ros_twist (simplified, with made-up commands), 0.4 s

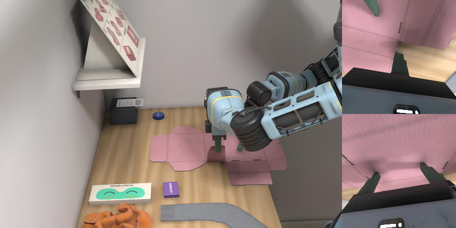R 449 -146 797, 33 13 -93, -36 93 0, 110. L 483 20 846, 3 -8 -100, -35 93 -9, 0. Base. Camera 79 1449 1716, 34 -83 -44, -93 -35 -5

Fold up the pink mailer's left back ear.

right_twist: {linear: {x: 0.000, y: 0.000, z: 0.000}, angular: {x: 0.00, y: 0.00, z: 0.00}}
right_gripper: {position: 0.110}
left_twist: {linear: {x: 0.042, y: -0.111, z: -0.078}, angular: {x: -0.45, y: -0.17, z: 0.00}}
left_gripper: {position: 0.000}
cmd_vel: {linear: {x: 0.000, y: 0.000}, angular: {z: 0.000}}
